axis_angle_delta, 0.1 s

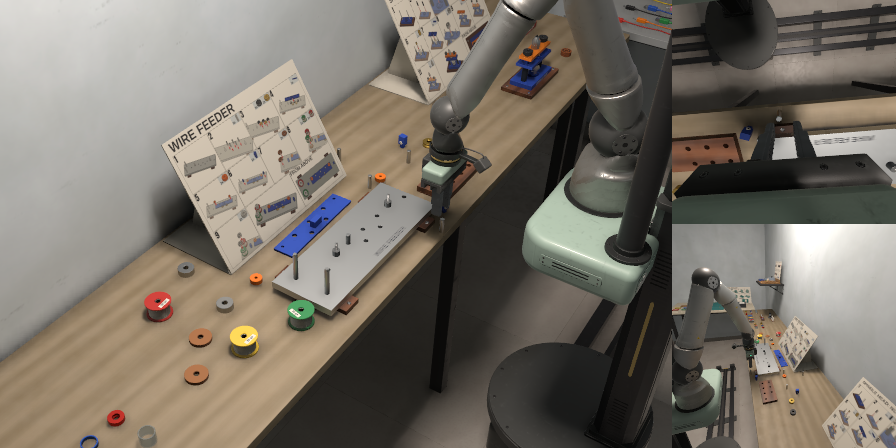R 313 215 77, 0 0 -100, 0 100 0, 26. Base. Camera -333 1532 1201, 44 -64 -63, -82 -57 0

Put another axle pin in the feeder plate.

position: -0.4 -0.6 -0.6; rotation: -0.75 0.66 0.01 0.2
